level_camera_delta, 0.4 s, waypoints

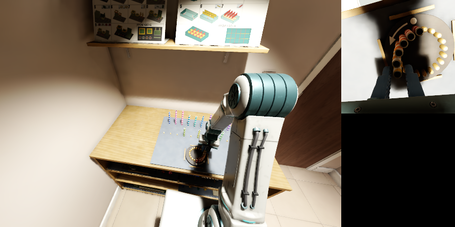R 223 661 391, 0 100 0, -95 0 31, 22. Base. Camera 1550, 0 66 75, 100 0 0

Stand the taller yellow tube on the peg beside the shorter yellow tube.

R507471509500498500500 B500500500
